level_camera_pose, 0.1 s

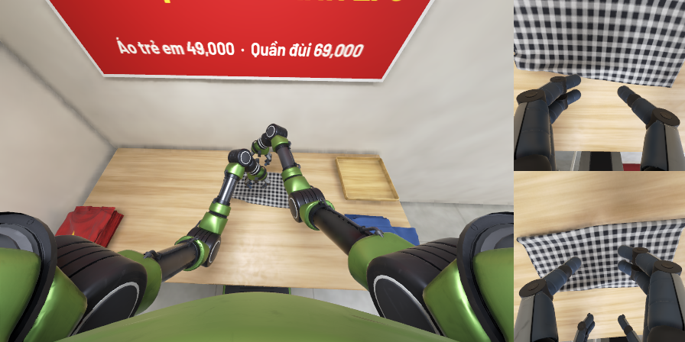R 17 774 555, 0 100 1, 99 0 -11, 49, tips 0 -34 146, 12 33 147, -12 33 147. L 1 777 406, 0 100 0, 99 0 -11, 50, tips 0 34 146, 12 -33 147, -12 -33 147. Base. Head 0 57. Camera 1719, 0 84 54, 100 0 0
R504694389500600501599500489049t500500500i500500500m500500500 L500694352500600500599500489050t500500500i500500500m500500500 B500500500 E500500

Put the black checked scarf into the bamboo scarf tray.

R504694389500600501599500489050 L500695352500600500599500489050
